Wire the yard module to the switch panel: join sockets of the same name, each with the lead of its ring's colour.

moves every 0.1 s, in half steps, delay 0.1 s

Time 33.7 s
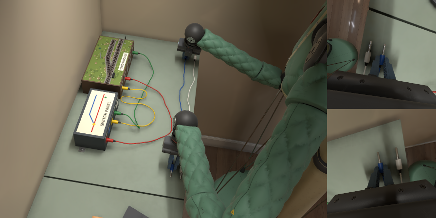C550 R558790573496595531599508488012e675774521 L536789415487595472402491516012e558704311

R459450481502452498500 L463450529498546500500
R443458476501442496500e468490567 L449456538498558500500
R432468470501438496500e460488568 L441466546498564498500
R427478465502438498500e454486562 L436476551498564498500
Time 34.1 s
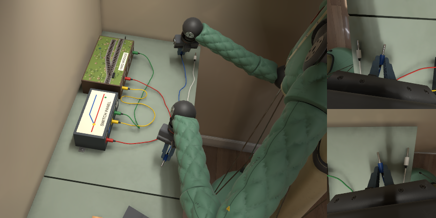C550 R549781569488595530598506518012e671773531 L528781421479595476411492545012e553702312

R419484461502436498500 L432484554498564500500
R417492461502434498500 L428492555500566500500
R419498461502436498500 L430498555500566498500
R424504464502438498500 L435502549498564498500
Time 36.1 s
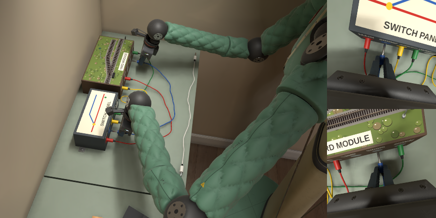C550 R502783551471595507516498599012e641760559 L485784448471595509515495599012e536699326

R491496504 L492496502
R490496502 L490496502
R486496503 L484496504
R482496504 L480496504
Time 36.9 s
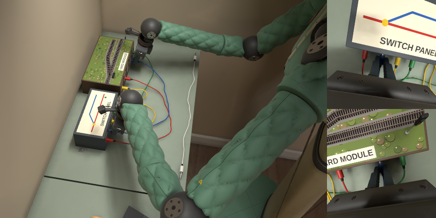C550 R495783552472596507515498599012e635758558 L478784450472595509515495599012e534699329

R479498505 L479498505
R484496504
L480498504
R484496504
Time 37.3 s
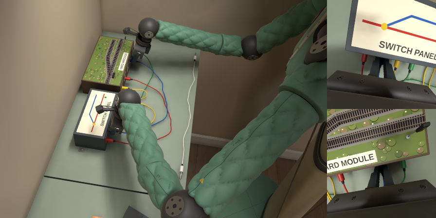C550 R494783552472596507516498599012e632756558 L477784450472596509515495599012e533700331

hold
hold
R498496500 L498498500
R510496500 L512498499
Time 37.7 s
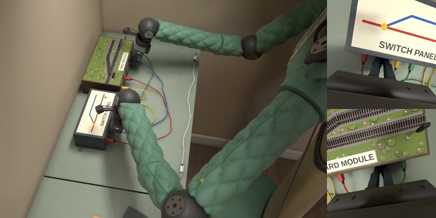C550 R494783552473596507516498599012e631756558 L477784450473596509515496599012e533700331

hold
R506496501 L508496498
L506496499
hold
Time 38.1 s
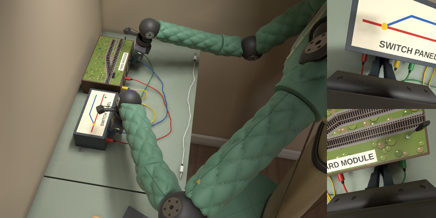C550 R494784552471595507516498599012e634757558 L477784450471595509515495599012e534699329

hold
R504496501500500500519 L504496499498500500519
R502496502 L502496500
R502494500
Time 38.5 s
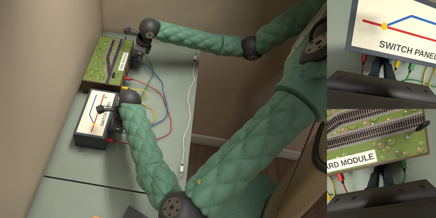C550 R494784553471595507515498599025e634757558 L477784450471595509515496599012e534699329

R504492499 L504492499
R513480501500504502500 L512478499500496502500
R523466503498510502500 L524466497500490502500
R544460504498528502500 L540460487500472502500
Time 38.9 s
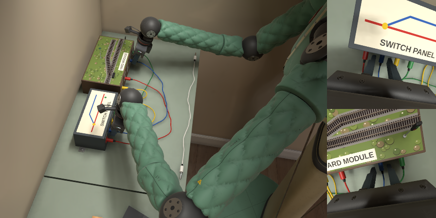C550 R495781552470595507518498598031e634757558 L479781449470595508513495599031e534699329

R563460508498548502500 L557460479500454502500
R581468513497558503500 L577466470502442500500
R596478517497564503500 L591476465502436500500
R609488519498564502500e564530457 L602488461500436502500
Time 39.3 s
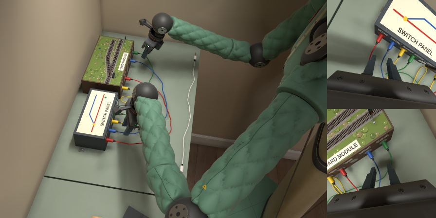C550 R510773555472595516552501586031e643763553 L492774444469595498477494597031e537698325

R619496520498564502500e571530453 L609494457500436502500
R627504525497566503500e578530446 L617502453500434500500
R625510525497566503500 L616510451500436500500
R625516525498566502500 L614514450500434502500
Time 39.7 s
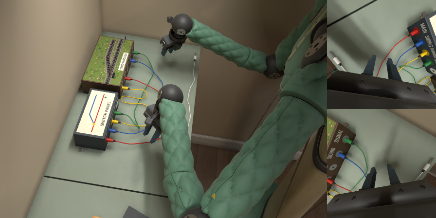C550 R535773559480595525585505552031e660770542 L516773434472595484434493575031e544701320

R620520524498566502500 L607518449500434502500
R604522524498564502500 L594520454500438500500
R592526524498560502500e543508437 L581522459502442500500
R573526523498546502500e533504456 L562522466500454500500
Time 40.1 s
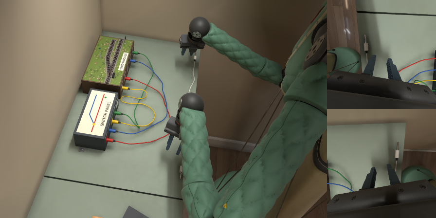C550 R562778565492595530600508500031e680774523 L540778422483595474405491531031e555705314

R556524522498534500500 L549522471500468500500
R537518520500520500500 L530518479500482500500e521502485
R522514516 L517514484
R512510510 L508508490
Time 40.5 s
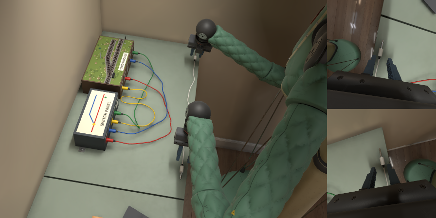C550 R570782569497595531598509484031e684775519 L547782417487595471402491515031e559706311

L503502495
R503500503 L504500499
hold
hold
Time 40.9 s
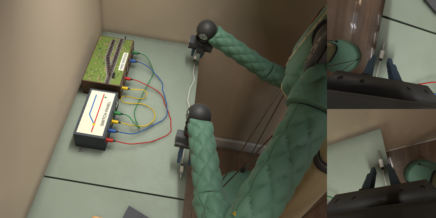C550 R570784570497595531598508484031e686775519 L547784416487595471402492516031e560705310

hold
R500510502 L501510496500500502500
R499524506500498500500 L498522492
R500530508 L498528490
R502530510 L498528492502500500500
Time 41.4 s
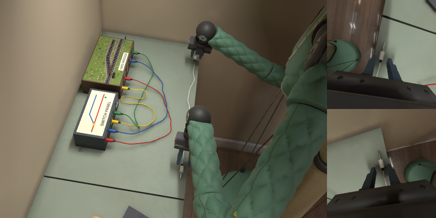C550 R570786570497595531598508484031e686775519 L547786415487595471402491515031e561705309

R502522508 L501524494
R501514506 L501512496
L500504498
R502500502
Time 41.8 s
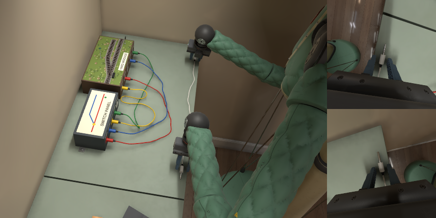C550 R570792572497595531598508485032e687775519 L546792414487595472402491515031e562705309

hold
R502500502500500500469 L502498500498500500468
hold
hold
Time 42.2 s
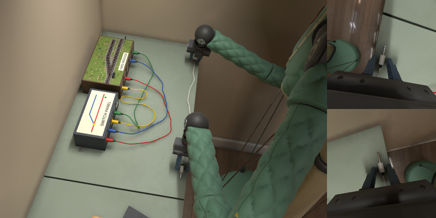C550 R570792572497595531598508485021e687775519 L546792413487595471402492515022e562706309

L500498502
hold
L502498502
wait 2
R496480499500496502500 L504478507500502500500
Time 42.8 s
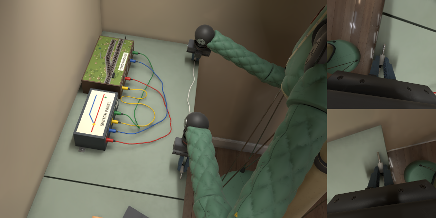C550 R570792572497595531598508485012e687775519 L546792414487595471402491515012e562706309

R486462493500490500500e482498518 L504460516500510500500
R467452481500474498500e472498539 L490450537500530502500
R448452469500454498500 L475450563502550502500
R427460459502442498500 L458458585500560500500
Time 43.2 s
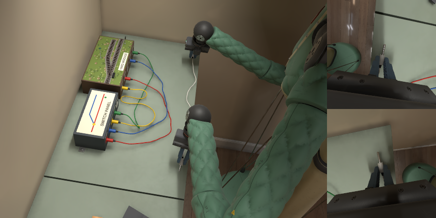C550 R564784568493595531600507500012e684774523 L544784420482595474405490531012e559705310

R413468450502436498500 L444466599500564500500
R401476442502434498500 L434476609500566502500
R396484439500436500500e426484552 L430486610502562502500
R395490435500434500500 L428492608502562502500
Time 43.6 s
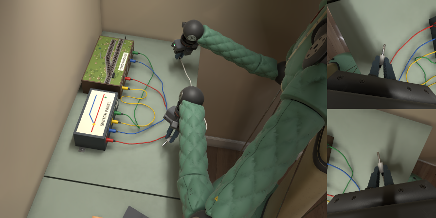C550 R544778557482595526589505545012e673773535 L531778441472595486431490571012e549711323

R396498437500434498500 L426498609502562502500
R403504442500434498500 L425504603502562502500
R406508445500434500500 L422508600502566502500
R419510457500438500500 L426510589502566502500
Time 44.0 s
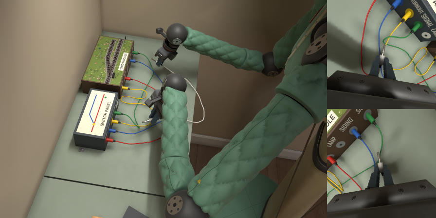C550 R519779543472595514552502586012e654767547 L512779467469595503477489597012e536714341

R430512464500442498500 L429510575502560502500e463494547
R441512474500452500500 L435512558500548500500e472498539
R451510482500464500500 L444510541500532500500e477498534
R465506489500480500500 L461506525502516502500
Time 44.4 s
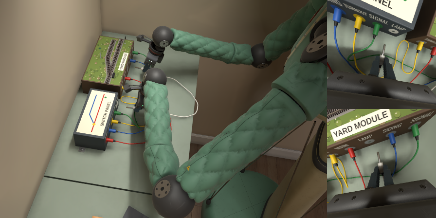C550 R505783537470595504518501598012e643762553 L497782481472595514513489599012e529713349

R476502495 L474502512
R487500499 L486500503500500500500
R494500501 L494498501
hold
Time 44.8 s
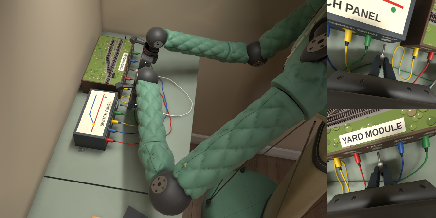C550 R501783536470595503515501599012e639761553 L492783482472595515515489598012e528712351

hold
hold
R500496500 L498498502
R498496500 L495500503
R497498503 L495500503
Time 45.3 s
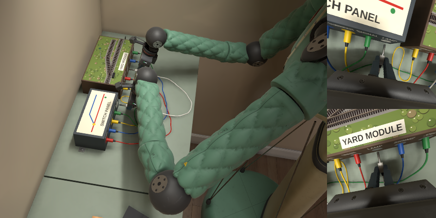C550 R500783536470595503515501599012e639761553 L491784483472595515515489598012e528712351

R497498503 L495500503
R497498503 L495498503
R494496501 L493496504
R490496502 L492496502
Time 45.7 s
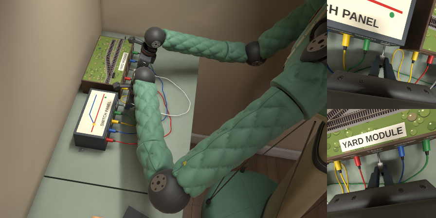C550 R499784537470595503515501599012e638761553 L490784483472595515515489598012e527712352

R488496503 L490496502
R484496504 L484498504
R482498504 L480498504
R479498505 L478498503
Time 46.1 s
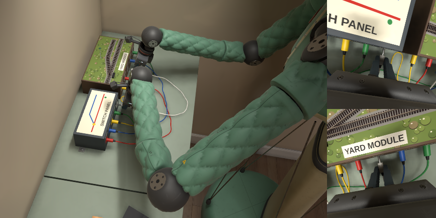C550 R495784537471596503515501599012e634759552 L486784484472595515515489598013e526712353

R477498505 L474496504
R473498506 L470496505
R469498507 L464496506
R475498506 L466496506
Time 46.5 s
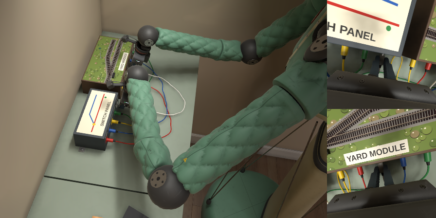C550 R491784538472596503515501599013e629757552 L483784484474595515515489598013e525712355

R482498504
L482496504
hold
hold
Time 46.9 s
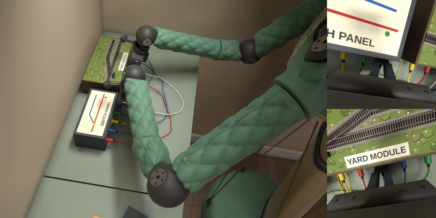C550 R491784538473596503515501599012e628757552 L482784484474596515515489598012e525711356

R498498502 L498496502
R510498500 L508496500
hold
R506496501 L506496499
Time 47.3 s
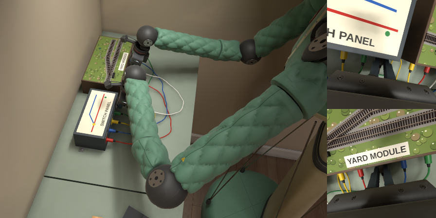C550 R491784538471596503515501599012e630758552 L482784484473595515515489598012e525711355

R504496501 L504496499
hold
hold
R502496502500500502519 L502498500500500502519
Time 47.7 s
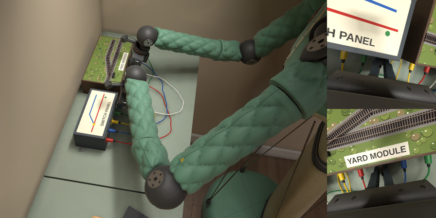C550 R491784538471596503515501599012e631758552 L482784484473595515515488598012e525711354

R500496502
L502496500
R502494500 L502492502
R506482499 L504480501
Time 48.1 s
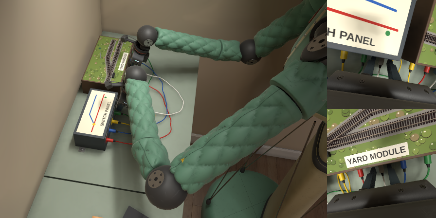C550 R491783538470595503515501599031e631758552 L482784484472595516515488598031e525711354

R510466500500500502503 L510466498498500502504
R518444500 L519442492497500503500
R530426497500500502540 L528424488495500503540
R546414494501500504540 L542414478493500506540
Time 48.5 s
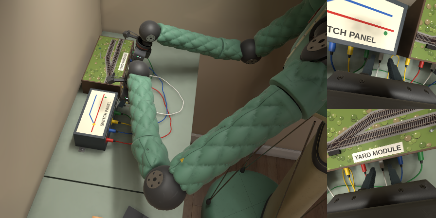C550 R494775537469595503515501599045e631758553 L485775483471595514515490598046e525709352

R560416493501500506540 L557416469490500508540
R566432491501500506535 L564432465488500509534
R566448491503500505500e528506516 L564448465489498507500
R558464493 L555464471
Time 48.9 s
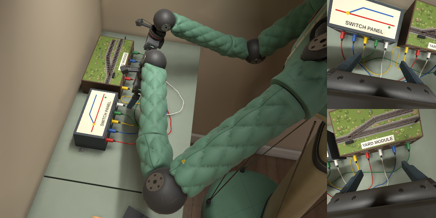C550 R506758535465594505515501599110e637760555 L497759476465593507515498599109e523702347

R548474493 L544476478496500501500
R534484496 L531486485
R524490497 L521490491
R512494499 L511494495500500500500
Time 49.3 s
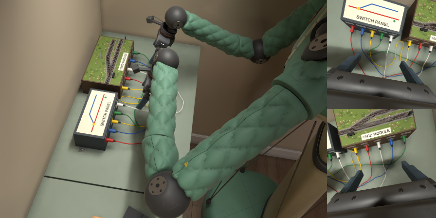C550 R515754534465593506515500599110e643761558 L505754471464593505515500599109e524700343

hold
hold
hold
hold
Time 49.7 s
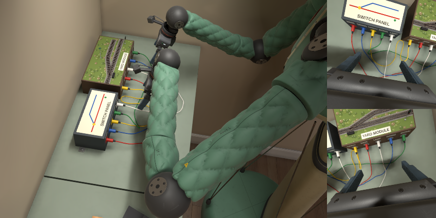C550 R516754534465593505515500599110e644761558 L505754471464593505515500599109e525700343

hold
hold
hold
hold
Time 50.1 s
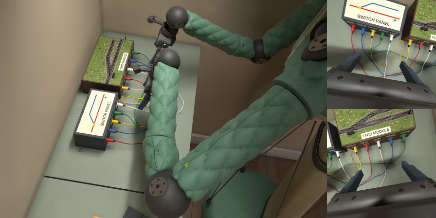C550 R516754534465593505515500599110e644761558 L505754471464593505515500599109e525700343

hold
hold
hold
hold
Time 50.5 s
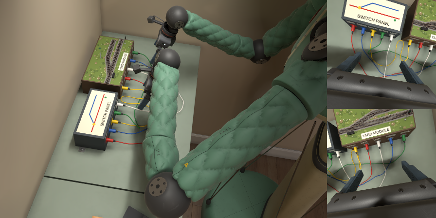C550 R516754534465593505515500599110e644761558 L505754471464593505515500599109e525700343

done
